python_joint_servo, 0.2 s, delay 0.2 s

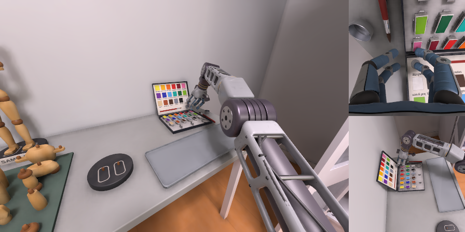R joints -19 58 22 13 78 -116, 1051 331 47, 27 33 -90, -71 70 5, 34, tips 18 -25 146, 18 25 147, -18 24 147, -18 -24 146. Torso joints 26. Base. Head 18 24. Camera 300 219 303, 87 29 -40, 31 -95 0
arm.servo_j([-0.339, 1.009, 0.386, 0.233, 1.367, -2.021])
arm.gripper.move(0.034)
arm.move_thumb(0.018, -0.025, 0.146)
arm.move_index(0.018, 0.025, 0.147)
arm.move_middle(-0.018, 0.024, 0.147)
arm.move_ring(-0.018, -0.024, 0.146)
torso.move(0.026)
base.move(0.000, 0.000, 0.000)
head.move(0.318, 0.413)

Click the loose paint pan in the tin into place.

arm.servo_j([-0.342, 0.966, 0.547, 0.238, 1.252, -2.045])
arm.move_middle(-0.018, 0.025, 0.147)
